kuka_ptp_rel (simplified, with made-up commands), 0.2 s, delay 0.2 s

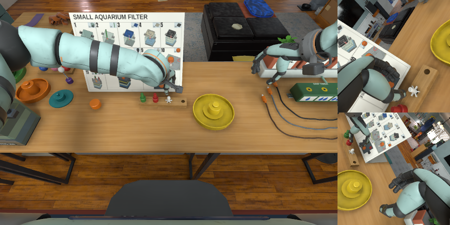R joints 94 99 -88 130 100 -54 45, 432 -267 230, 0 0 -100, 89 45 0, 37, tips 13 15 104, 20 64 105, 5 64 105. L joints 90 38 -93 104 68 -70 103, 499 -1 96, 0 0 -100, -95 32 0, 26, tips 12 -20 105, 20 -59 105, 5 -59 105. Torso joints 353. Base. Head 0 54. Camera 107 -2 542, 54 0 -84, 0 -100 0

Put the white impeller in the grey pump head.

R: PTP_REL {A1 0.02, A2 -0.07, A3 0.01, A4 -0.02, A5 -0.02, A6 -0.05, A7 0.08}
R: GRIP(36.5)
L: PTP_REL {A1 -0.02, A2 0.04, A3 0.00, A4 0.00, A5 -0.02, A6 0.05, A7 -0.04}
L: GRIP(26.3)
